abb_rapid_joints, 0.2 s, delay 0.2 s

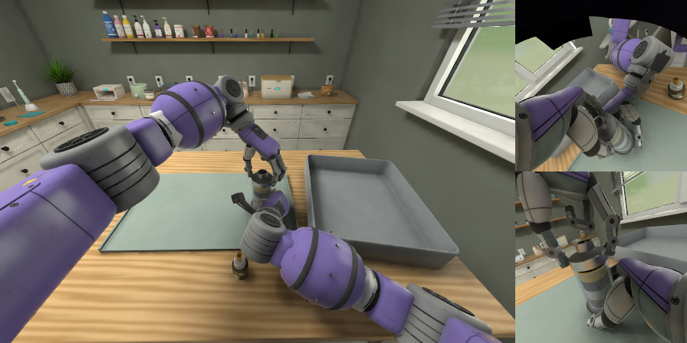R joints 68 18 -64 105 -15 -88 130, 589 -4 30, 64 40 -65, 60 -79 10, 57, tips 16 10 124, 25 77 125, 7 87 125, -10 43 56. L joints 114 6 -74 36 113 -92 -82, 590 -6 126, 0 0 -100, 40 91 0, 55, tips 14 -11 124, 24 -81 125, 6 -81 126, -10 -43 56. Torso joints 418. Base. Head 1 35. Camera 178 1 436, 81 1 -58, 1 -100 0
T_ROB_R: MoveAbsJ [68.1,17.9,-63.8,105.1,-15.2,-88.5,129.5], vmax, fine, tool0;
T_ROB_R: g_MoveTo 57.0;
T_ROB_R: Set_thumb [15.7,10.1,124.4];
T_ROB_R: Set_index [24.8,77.2,125.5];
T_ROB_R: Set_middle [6.7,87.0,125.4];
T_ROB_R: Set_ring [-10.2,43.0,55.7];
T_ROB_L: MoveAbsJ [114.4,6.1,-74.1,36.2,112.8,-92.3,-82.0], vmax, fine, tool0;
T_ROB_L: g_MoveTo 54.9;
T_ROB_L: Set_thumb [14.1,-11.2,124.5];
T_ROB_L: Set_index [24.0,-81.4,125.5];
T_ROB_L: Set_middle [6.1,-80.9,126.0];
T_ROB_L: Set_ring [-9.9,-43.3,55.9];
Set_torso [418.1];
Set_base [0.0,0.0,0.0];
Set_head [0.7,35.5];

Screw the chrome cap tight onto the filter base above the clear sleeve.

T_ROB_R: MoveAbsJ [68.0,18.0,-64.0,104.8,-15.4,-88.4,129.5], vmax, fine, tool0;
T_ROB_R: g_MoveTo 42.3;
T_ROB_R: Set_thumb [13.7,39.1,119.4];
T_ROB_R: Set_index [22.9,63.0,123.3];
T_ROB_R: Set_middle [5.7,71.0,123.0];
T_ROB_R: Set_ring [-10.1,42.1,56.3];
T_ROB_L: MoveAbsJ [112.8,22.7,-78.4,69.9,103.4,-66.8,-35.5], vmax, fine, tool0;
T_ROB_L: g_MoveTo 62.9;
T_ROB_L: Set_thumb [15.0,-8.3,124.5];
T_ROB_L: Set_index [23.9,-85.4,125.5];
T_ROB_L: Set_middle [6.2,-86.8,124.9];
T_ROB_L: Set_ring [-9.9,-42.3,60.9];
Set_head [0.7,35.4];
